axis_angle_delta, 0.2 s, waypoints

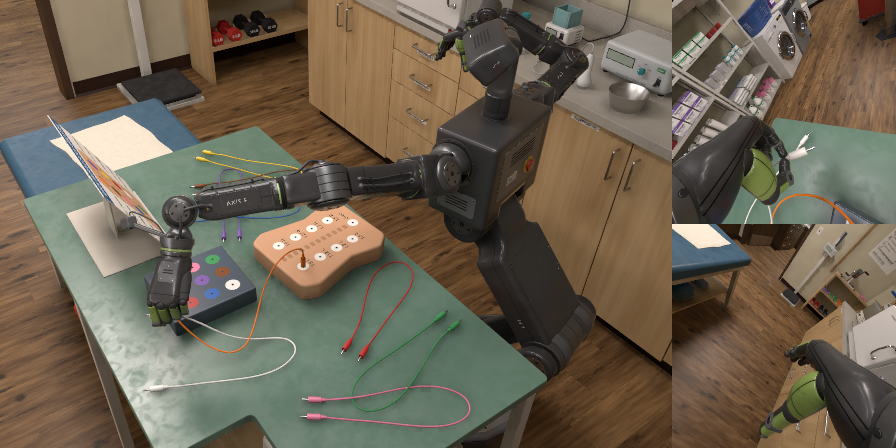R 399 -428 1080, -1 1 -100, 99 -16 -1, 96, tips 15 -12 123, 21 106 124, 4 106 125, -13 107 122, -28 104 102. L 233 862 1026, 1 1 -100, 53 -85 0, 0, tips 17 -36 107, 19 -51 108, 7 -45 63, -10 -43 56, -22 -42 51. Base. Camera -593 1338 1989, 50 -60 -62, -76 -65 1

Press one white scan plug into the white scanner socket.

right position: 0.0 0.0 0.0; rotation: 0.93 -0.37 0.05 0.1; thumb: 0.0 0.0 0.0
left position: 0.4 -2.2 1.5; rotation: -0.28 0.54 -0.80 13.1; gripper: 0.0; thumb: 0.1 -0.7 -0.3; index: 0.1 0.6 -0.3; ring: 0.0 0.0 0.0; little: 0.0 0.0 0.0
base: 0.0 0.0 0.0
